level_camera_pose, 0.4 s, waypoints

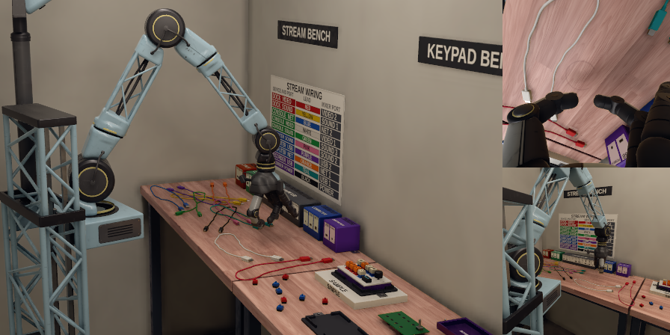R 53 746 2415, 1 100 0, 61 0 79, 24, tips 0 -25 158, 30 124 158, 0 22 160, -30 121 160. Base. Camera 818, 0 23 97, 100 -1 0
R513686854501600500561500579024t500500500i500500500m500500500r500500500 B500500500

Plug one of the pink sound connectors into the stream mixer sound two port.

R506689894501600500577499564024t500501499i500501499r500503497
